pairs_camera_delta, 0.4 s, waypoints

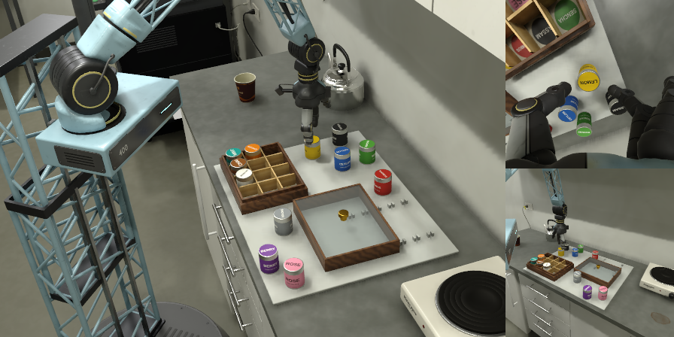R 183 -122 2062, 11 79 60, 25 -60 76, 67, tips 0 -46 176, 30 124 157, 0 44 178, -30 125 157. Base. Camera 1204, -10 -82 -57

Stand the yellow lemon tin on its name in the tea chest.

position x=+3 y=+22 z=+17 rotation rx=-0.2 ry=-0.2 rz=+0.4 grip=-11 thumb thumb_x=+0 thumb_y=+5 thumb_z=+0 index index_x=+0 index_y=+0 index_z=+0 middle middle_x=+0 middle_y=-6 middle_z=+0 ring ring_x=+0 ring_y=-1 ring_z=+0
